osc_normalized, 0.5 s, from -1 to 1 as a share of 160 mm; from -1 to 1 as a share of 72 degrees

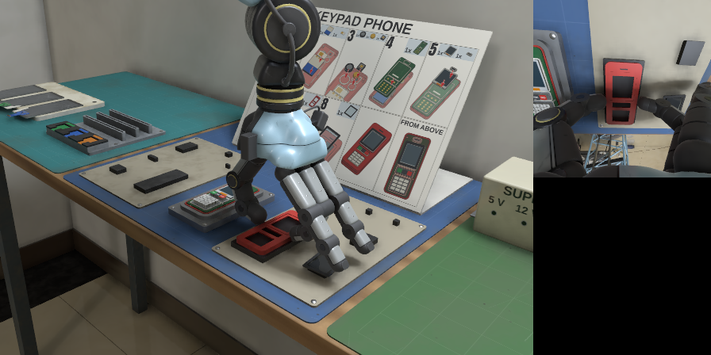R 611 -324 18, -2 -3 -100, -32 -95 4, 48, tips 0 -37 158, 30 122 160, 0 35 160, -30 124 157. Camera -11 -569 398, 84 36 -41, 40 -92 3

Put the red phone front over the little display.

[0.002, 0.001, -0.002, 0.000, 0.000, 0.000, 0.44, 0.000, -0.004, 0.008, 0.000, 0.000, 0.000, 0.000, -0.020, 0.000, 0.000, 0.000, 0.000]
